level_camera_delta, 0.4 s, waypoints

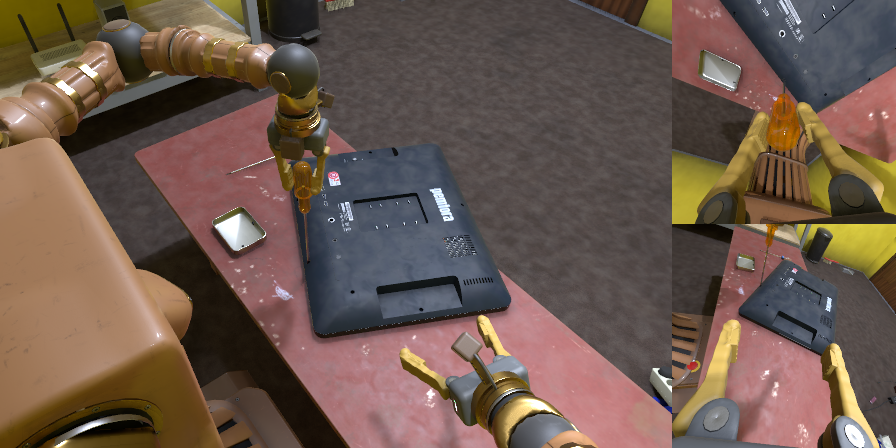R 140 627 355, -29 47 84, 92 -9 37, 100. L -64 602 648, 0 100 0, 97 0 -23, 31. Camera 846, -1 74 68, 100 1 0

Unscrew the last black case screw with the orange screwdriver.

R500500500500500500500 L498504500499381499491
